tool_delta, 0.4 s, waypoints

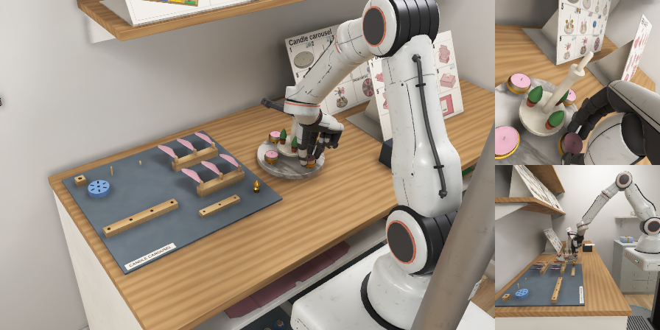R 215 836 1165, 0 100 1, 57 -1 82, 32, tips 22 39 177, 34 92 178, 9 92 177, -14 61 79, -31 60 72. Base. Camera 898, 2 60 80, 100 -4 0

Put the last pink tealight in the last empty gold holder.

R501499490500500500511t500493500i500508500m500507500r500499502l500499502 B500500500
